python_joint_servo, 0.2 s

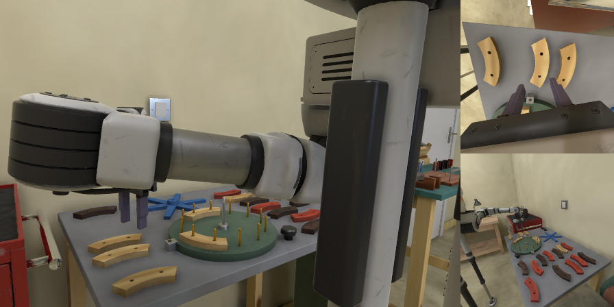R joints -81 98 87 115 82 89 38, 648 177 89, 0 0 -100, 95 31 0, 50. Torso joints 641. Base. Camera -18 392 351, 80 -58 -15, -59 -81 3
arm.servo_j([-1.417, 1.707, 1.523, 1.999, 1.423, 1.558, 0.669])
arm.gripper.move(0.050)
torso.move(0.641)
base.move(0.000, 0.000, 0.000)

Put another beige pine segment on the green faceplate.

arm.servo_j([-1.422, 1.666, 1.561, 1.957, 1.480, 1.538, 0.953])
